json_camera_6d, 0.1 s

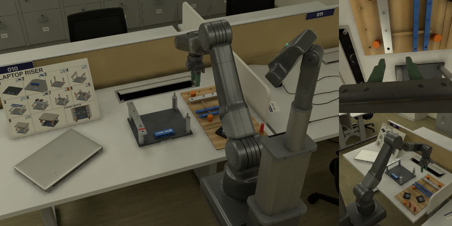R 126 -154 1946, 2 80 61, 33 57 -76, 44. Base. Camera 1213, -2 -79 -61
{"arm": {"position": [0.126, -0.154, 1.946], "rotation": [0.944, -0.216, 0.250, 0.329, 0.566, -0.756], "gripper": 0.044}, "base": [0.000, 0.000, 0.000]}

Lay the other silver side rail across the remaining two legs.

{"arm": {"position": [0.152, -0.161, 1.965], "rotation": [0.945, -0.216, 0.246, 0.327, 0.568, -0.755], "gripper": 0.044}, "base": [0.000, 0.000, 0.000]}
